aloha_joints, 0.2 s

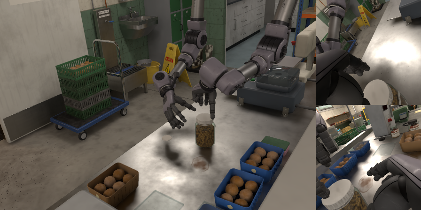R joints -1 2 62 -101 55 139, 407 -34 117, -20 81 -55, 97 24 0, 96, tips 15 -12 123, 26 105 124, 5 106 125, -16 106 122, -40 102 103. L joints 17 -5 72 -154 111 58, 402 59 168, 0 0 -100, 64 77 0, 96, tips 15 12 123, 26 -105 124, 5 -106 125, -11 -40 66, -27 -37 60. Torso joints 739. Base. Camera 1254 619 697, -64 -63 -44, -67 74 -8
[0.305, -0.084, 1.259, -2.688, 1.945, 1.008, 1.00, 0.015, 0.012, 0.123, 0.026, -0.105, 0.124, 0.005, -0.106, 0.125, -0.011, -0.040, 0.066, -0.027, -0.037, 0.060, -0.022, 0.028, 1.076, -1.754, 0.960, 2.433, 1.00, 0.015, -0.012, 0.123, 0.026, 0.105, 0.124, 0.005, 0.106, 0.125, -0.016, 0.106, 0.122, -0.040, 0.102, 0.103, 0.739, 0.000, 0.000, 0.000]

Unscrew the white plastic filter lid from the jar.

[0.323, -0.111, 1.197, -2.749, 1.943, 0.917, 0.96, 0.015, 0.008, 0.124, 0.026, -0.100, 0.125, 0.005, -0.101, 0.125, -0.011, -0.040, 0.066, -0.027, -0.037, 0.060, 0.001, -0.016, 0.977, -1.735, 0.914, 2.348, 1.00, 0.015, -0.012, 0.123, 0.026, 0.105, 0.124, 0.005, 0.106, 0.125, -0.016, 0.106, 0.122, -0.040, 0.102, 0.103, 0.739, 0.000, 0.000, 0.000]
